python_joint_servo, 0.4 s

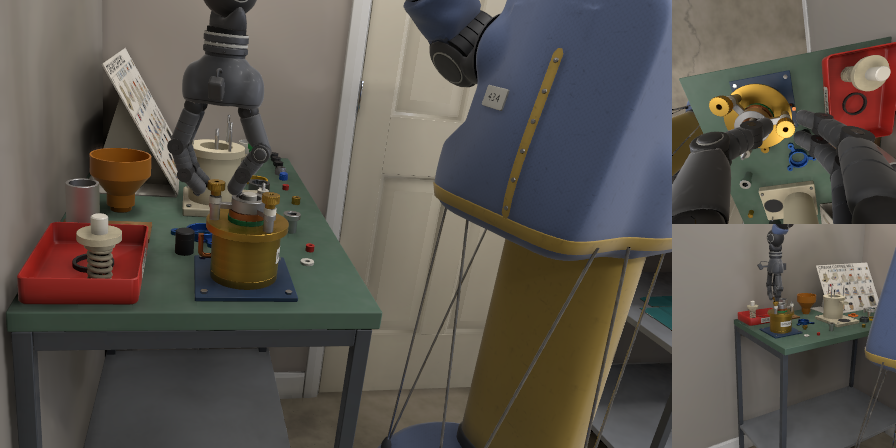R joints 137 11 -139 110 -40 31 -145, 712 -31 161, 0 0 -100, 85 -53 0, 28, tips 0 -26 177, 15 25 178, -15 25 178. Torso joints 625. Camera 1015 742 400, -53 -78 -33, -85 52 13
arm.servo_j([2.386, 0.187, -2.432, 1.925, -0.706, 0.549, -2.532])
arm.gripper.move(0.028)
arm.move_thumb(0.000, -0.026, 0.177)
arm.move_index(0.015, 0.025, 0.178)
arm.move_middle(-0.015, 0.025, 0.178)
torso.move(0.625)

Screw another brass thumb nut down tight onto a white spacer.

arm.servo_j([2.414, 0.158, -2.481, 1.931, -0.640, 0.560, -2.858])
arm.move_index(0.015, 0.024, 0.178)
arm.move_middle(-0.015, 0.024, 0.178)
